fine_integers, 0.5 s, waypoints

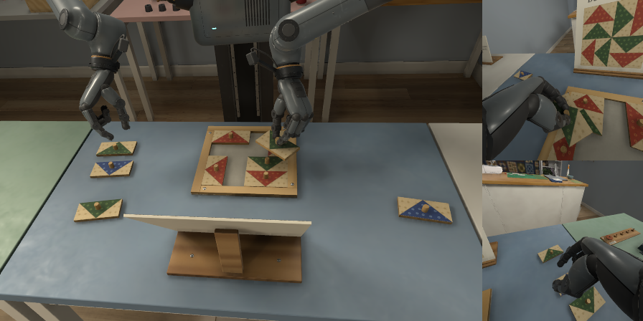R 465 -305 131, 30 36 -88, 63 -77 -10, 15, tips 17 24 124, 25 68 125, 6 44 74, -13 40 66. L 471 81 81, 14 -35 -93, -83 -56 9, 0, tips 16 -34 124, 24 -57 125, 6 -44 69, -13 -41 61. Camera 1103 20 620, -72 -4 -69, 1 100 -7
46475,-30473,13131,-26757,-9220,-5994,1510,1658,2442,12381,2544,6836,12549,560,4368,7446,-1311,4030,6648,47094,8106,8070,25351,-13235,4230,0,1638,-3418,12371,2442,-5748,12497,560,-4357,6852,-1331,-4114,6070

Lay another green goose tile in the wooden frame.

46488,-30482,13119,-26757,-9216,-5994,1497,1650,2454,12380,2584,6900,12553,560,4379,7371,-1315,4029,6658,48622,3493,8421,22198,-17560,3137,0,1837,-3918,12171,2450,-5235,12331,560,-4358,6873,-1321,-4124,6072
